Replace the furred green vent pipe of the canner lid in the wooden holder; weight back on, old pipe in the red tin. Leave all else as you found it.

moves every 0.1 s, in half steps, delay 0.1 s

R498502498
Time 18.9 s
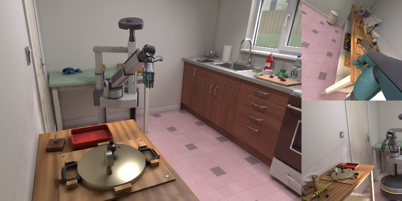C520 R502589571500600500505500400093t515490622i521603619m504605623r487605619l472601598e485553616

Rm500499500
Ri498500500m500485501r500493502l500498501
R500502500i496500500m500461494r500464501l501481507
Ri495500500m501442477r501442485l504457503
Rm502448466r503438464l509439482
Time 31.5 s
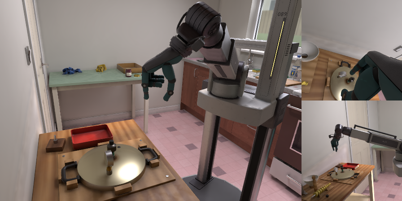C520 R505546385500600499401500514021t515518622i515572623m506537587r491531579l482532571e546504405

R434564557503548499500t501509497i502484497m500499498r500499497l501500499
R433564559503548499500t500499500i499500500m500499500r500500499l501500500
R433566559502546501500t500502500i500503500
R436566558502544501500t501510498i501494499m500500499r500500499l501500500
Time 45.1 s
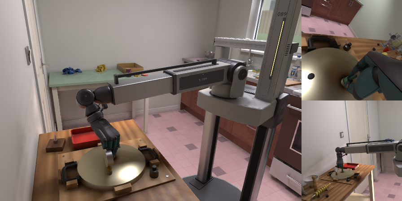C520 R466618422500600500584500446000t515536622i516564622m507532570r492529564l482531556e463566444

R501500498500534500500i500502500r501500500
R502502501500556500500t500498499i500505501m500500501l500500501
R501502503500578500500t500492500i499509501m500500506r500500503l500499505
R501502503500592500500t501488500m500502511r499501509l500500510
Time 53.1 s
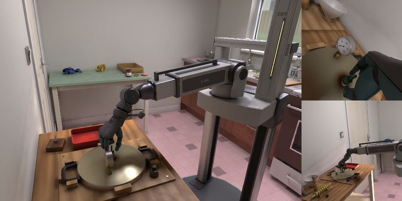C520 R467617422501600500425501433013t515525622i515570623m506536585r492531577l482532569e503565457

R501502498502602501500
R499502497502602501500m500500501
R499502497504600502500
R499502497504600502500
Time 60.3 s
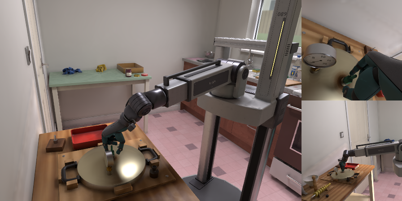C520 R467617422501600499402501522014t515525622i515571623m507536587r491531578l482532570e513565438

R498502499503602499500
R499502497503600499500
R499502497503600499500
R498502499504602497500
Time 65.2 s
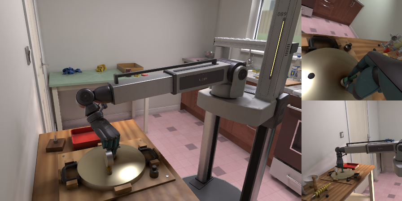C520 R466617422500600500585500447000t515536621i516563622m507533570r492529564l484531556e463565444

R500500500500522500500i500502500r500500499l499500500
R500502500500536500500t500501500i500502500r500500499l500500501
R502502501500556500500t500499500i500504500r501500500l501500500
R502502501500576500500t500492500i499508501m500500504r500500503l501499504
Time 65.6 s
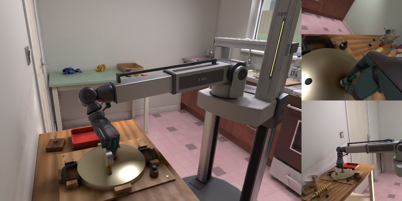C520 R466617422500600500575500434000t515534621i516565622m507533570r492529564l483531556e465565447

R501502503500592500500t500488500i499508501m500501505l500500506
R502502501499598502500t500489500m500502511r499502509l499501508
R502504501499600502500t500495500m500502507l499500506
R502504501499602502500r500501504l499501509
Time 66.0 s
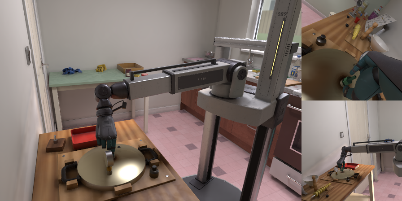C520 R466617422501600501520500402015t515523622i515573623m507533576r492529569l483531561e479565457

R502502501499602502500i500499500m499501503r500501505l500501507
R502502501502600501500m499501503r500501503
R500504500502600501500r499501503
R500502500501602503500m500501503l500501502
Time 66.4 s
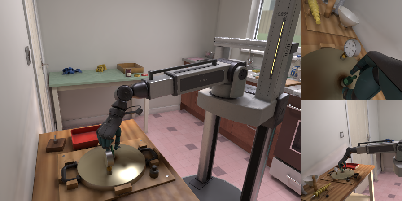C520 R467617422502600500447501415017t515522621i515573623m506535582r492531577l482532569e499564458

R501502498501600503500m500501503
R501502498501600503500
R499502497504600502500m500501502
R499500497504602502500m500500502
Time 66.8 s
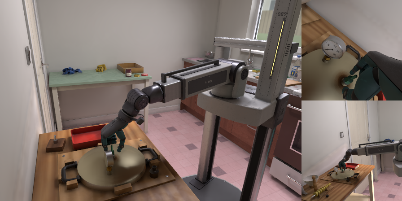C520 R467617422502600499403501475017t515522621i515573623m506536585r491532578l481532570e512564447

R498502499504602502500
R498502499504602502500m500500501
R498502499502602501500
R499502497503602499500
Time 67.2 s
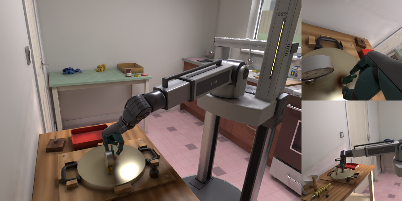C520 R467617422500600499412501548017t515522621i515573623m506536587r491532578l481532570e511565428

R498502499504600497500
R496502498504600497500
R498502499503602499500
R498502499503596499500
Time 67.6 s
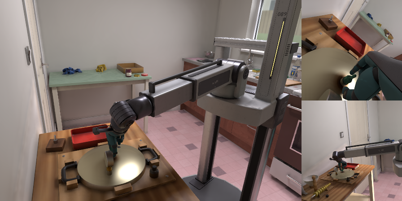C520 R467617421500600499469501595017t515522621i515573623m506536587r491532578l481532570e497565413

R497502501502558496500
R497502501502520496500
R499502502501504498500
R500502500
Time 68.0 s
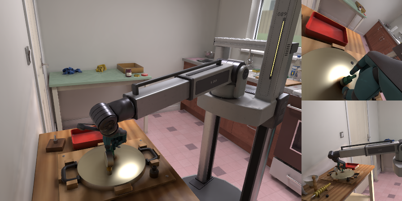C520 R467617421500600500514500599017t515522621i515573623m506536587r491532578l481532570e485565409

Ri500496500
R497504501t500504500i500493499
R496506503500498500500t500508501i501490499
Rt500511500i500495499
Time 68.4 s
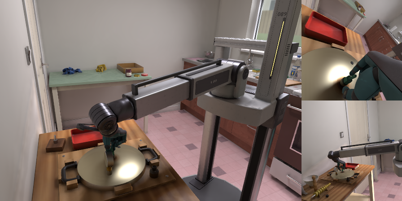C520 R467617421500600500514500599013t515524621i515568623m506536587r491532578l481532570e485565409

R499502502500498500500t500511500i500495499
Rt500504500i500496500
R498502499500498500500t500503500
R498502499500492500500t501503498i500503500m500500499l501500500
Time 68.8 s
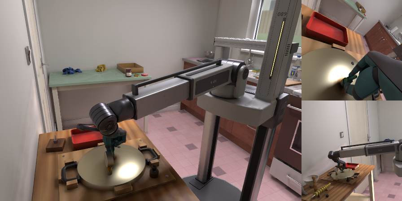C520 R466617422500600500513500599001t515533622i516563622m506536587r491532578l481532570e485565409

R500502500500484500500t501511495i501495498m500499496r500499496l501499497
R500502500500466500500t502518493i502486496m500498496l502499496
R500502500500444500500t502518492i503484495m500498496r501499496
R501502503500422500500t502517493m500498496r500499496l502500496
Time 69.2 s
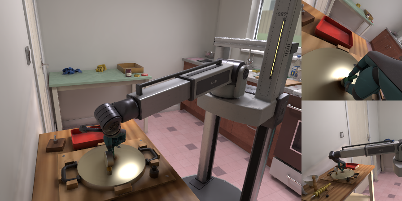C520 R466617421500600500499500600000t516536621i516563622m506535584r491531576l482531568e489565410

R501502503499406502500m500498496r500499496l502500496
R501502503499400502500m500499496r500499496
R499502502499400502500t502517493m501499496r500499496l501499496
R499502502498400499500m501499496r500499496l500499496
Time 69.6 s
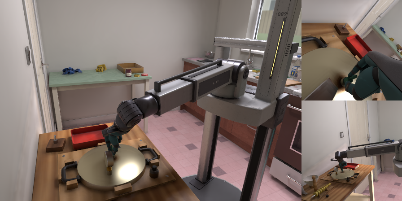C520 R467617422501600500430500572000t515536621i517562622m506533579r492530572l483531563e505565419

R498502504498398499500m500499496r500499496
R498502504497398501500m500499496r500499496l500500497
R498502504497400501500m500499496r500500496
R499502502497400501500
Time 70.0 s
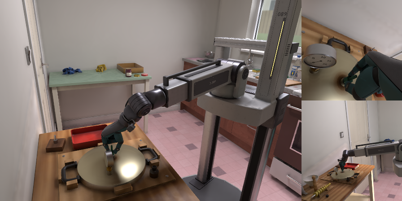C520 R467617422501600501400501503000t516536621i517562622m507532574r492528567l483530558e513565437

R497502501497398501500m500500497r500500497l501501499
R496502503496398500500
R496502503496400500500
R496502500496400498500
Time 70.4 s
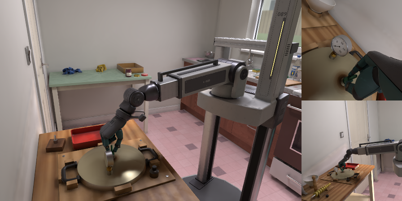C520 R467617422500600501420501441000t516537621i517563622m507532571r492528565l483531557e508564454

R496502500498398499500
R496500498496398498500
R496500498497406496500
R496498498497440496500
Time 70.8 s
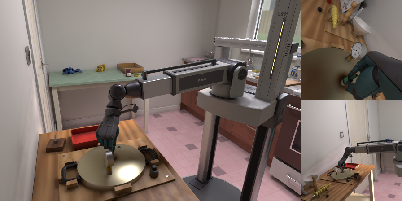C520 R466617422499600501491501400000t515537621i517563622m507532571r492528565l483531556e490565460

R498496499499478497500
hold
hold
Rt504516493i501484495m500501499r500501498
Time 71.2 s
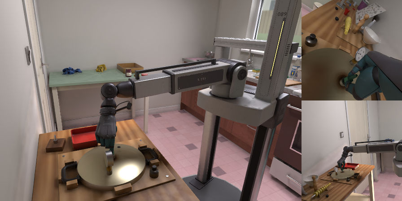C520 R466616422500600500509500400000t515537621i517563622m507532571r492528565l483531556e482564459

R500502500498500499500
hold
hold
R500488500500504500500t502515493i502486496
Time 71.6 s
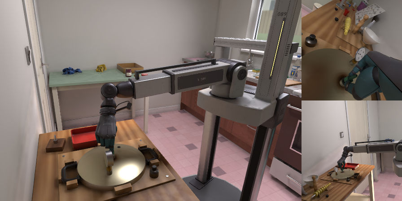C520 R466616422500600500509500400000t516537621i516563622m507533570r492529564l483531556e482564459

R496472503500512500500t502514495i502487497
R483464523500526500500t501512495i502488497
R468466546500540500500t501511496
R454482566500550500500t501510496
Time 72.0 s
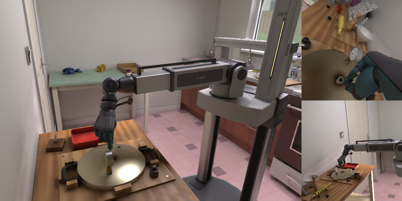C520 R464611424500600500499500400000t517538620i516564622m507533570r492529564l483531556e484560461

R445496579500558500500
R441504586502560501500i502488497
R439508585502560501500
R439508585502558501500
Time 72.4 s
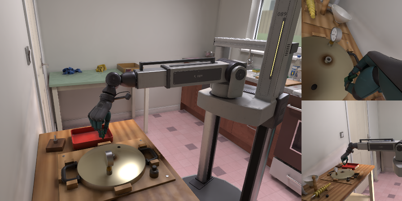C520 R453608441500600500459500409000t517537621i516564622m507533570r492529564l483531556e485558475

R441506586502552501500
R441506586502538501500
R439508585502524501500t500510496i501489497
R440514583502512501500
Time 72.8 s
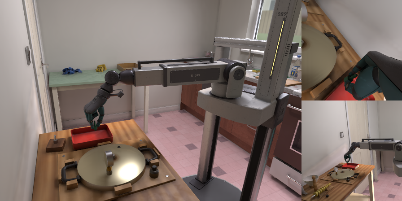C520 R441609459501600499428500430000t517537621i516564622m507533570r492529564l483531556e482558486

R446522577
R465534551
R483542523
R494530506
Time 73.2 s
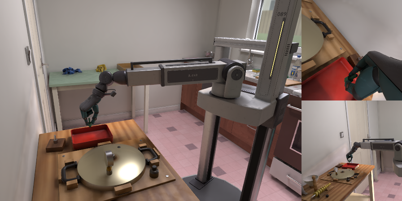C520 R430615475501600500425500434000t516537621i516564622m507533570r492529564l483531556e472562498

hold
R501504498
hold
hold
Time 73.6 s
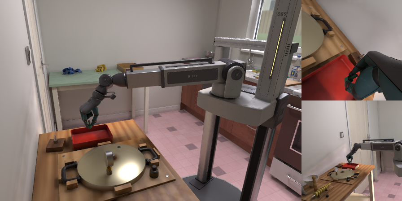C520 R429617476500600500425500434000t516537621i516564622m507533570r492529564l483531556e472565499

hold
R500524500t501508497i501491498
R500544500t501506498i501493499
R498554499
R498554499t501505498
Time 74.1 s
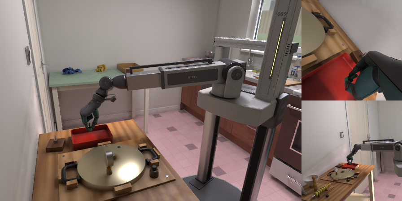C520 R429622476500600500425500434000t516537621i516564622m507533570r492529564l483531556e472569499

R500542500t501506498i501492498
R500526500
R500512500t500506498
Ri501493499
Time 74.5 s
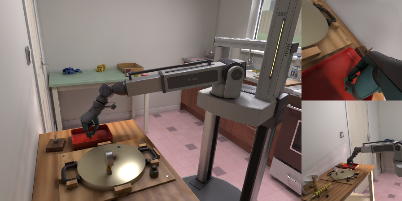C520 R429630476500600500425500434000t516536621i516563622m507533570r492529564l483531556e472576499

hold
hold
Rt500504499i500495499
R500502500t500502500i500499500r500500499
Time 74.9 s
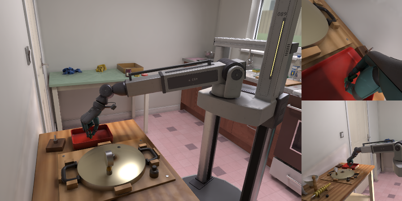C520 R429630476500600500425500434000t515536621i516563622m507533570r492529564l483531556e472576499

Rt500500499i500501500r499500500
Rt500500499i500502500r499500500
Rt500500499r500500499
R499500497t500499500i500502500r500500499
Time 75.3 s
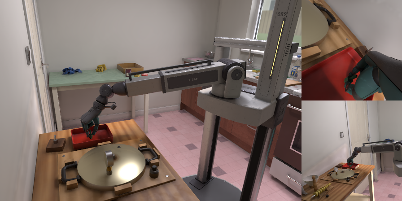C520 R429630476500600500425500434000t515535621i516565623m507533570r492529565l483531556e472576499

R499484497t500497500i500504500
R498464499t500491501i500507500m500500504r500500503l500499504
R496438498t500490501i500507500m500501506r500501506l499500505
R488424493i499504500m499502511l499500509
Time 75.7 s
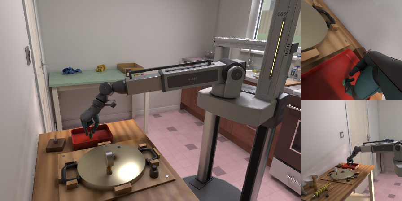C520 R429626476500600500425500434004t515532621i516568623m507533571r492529565l483531557e472573499

R460438478500498500500m500501506l500500506
R427462462t500498500m500500507r499501507l500501505
R407486453500498500500i500499500m500501506r499501507l500502504
R402502450m499502506r499500505l500502504
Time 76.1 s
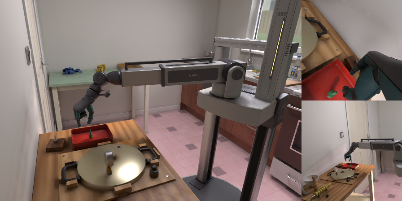C520 R420613471500600500425500433014t515524622i515573623m507534580r492530572l482531565e463561495

R403510449497498501500m499501503r500501503l500501505
R406510450m500501502
R424510460499498502500m500501501
R446508470m500501501
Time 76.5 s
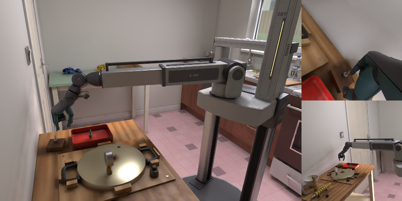C520 R399613461501600500426500432015t515524622i515572623m506535586r491531578l482532570e441562486

R472506485
hold
hold
hold
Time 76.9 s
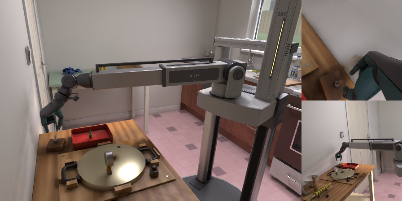C520 R392614457500600500427500432015t515524622i515572623m506536586r492531579l482532570e434563482

hold
hold
hold
hold
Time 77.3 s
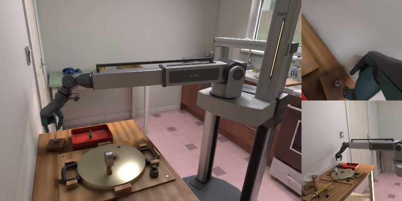C520 R392614457500600500427500432015t515524622i515572623m506536586r492531579l482532570e434563482

R505520496
R511538492
R510548494
R506550497
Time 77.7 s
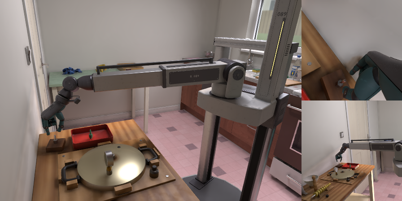C520 R393618456500600500427500432015t515524622i515572623m506536586r492531579l482532570e435566482

R501546498
R500532500
R500518500
hold
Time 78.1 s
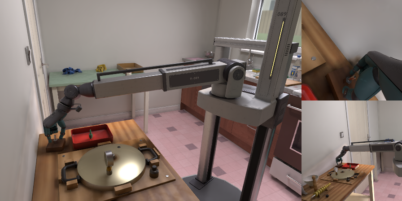C520 R394627455500600500427500432015t515524622i515572623m506536586r492531579l482532570e436574481

R500502500
hold
Rt500501500
Rt500504500i500497500
R500504500t500508501i500493500
Rt500510500i501491499
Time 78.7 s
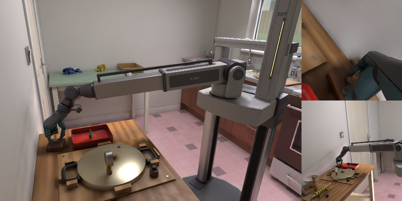C520 R394627455500600500427500432014t515525622i515571623m506536586r492531579l482532570e436575481

Rt500507500i501492499
Rt500504499i500496500m500500499r500500498l500500499
Rt500499500i499505501m500500501r500500499l500500501
Rt500502499i499503500m500501500
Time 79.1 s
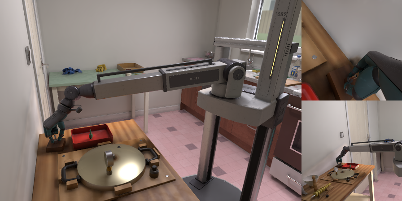C520 R394628456500600500427500432001t515533622i516563622m506536586r492531578l482532570e436575481

Rt501509497i501495499m500499498r500499497l501500499
Rt501514495i502487497m500498496r500499496l501499496
Rt501513496m500498496l502499496
Rm500498496r500499496l502499496
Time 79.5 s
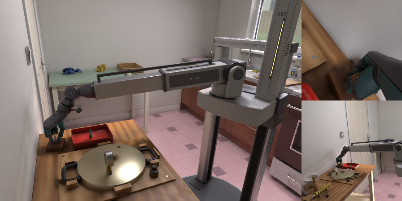C520 R394628456500600500427500432000t515536621i516564622m506535585r492531576l482532569e436575481

R500500500t501510497m500498496r500499496l502500496
R500496500m500499496r500499496l501499496
R500484500m501499496r500499496l501499496
R501470498m501499496r500499496l500499496
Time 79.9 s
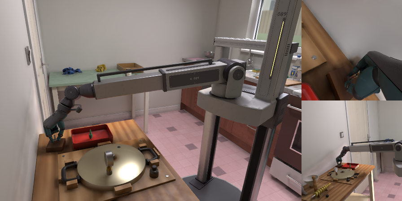C520 R394627456500600500427500432000t515537621i516564622m506533581r492530573l483531564e436574481

R506452497m500499496r500499496
R516438491501498498500m500499496r500499496l500500498
R545440477500488500500m500499496r500499496l501501498
R574454465500476500500
